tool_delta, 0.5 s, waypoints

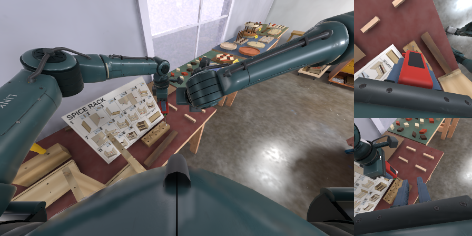R 53 287 342, -1 71 70, 100 0 1, 20. L -68 422 457, -1 100 0, 6 0 -100, 42. Base. Head 0 49. Camera 1405, 0 75 66, 100 0 0

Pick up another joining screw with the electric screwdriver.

R500500500 L500501513500501500490 E500500
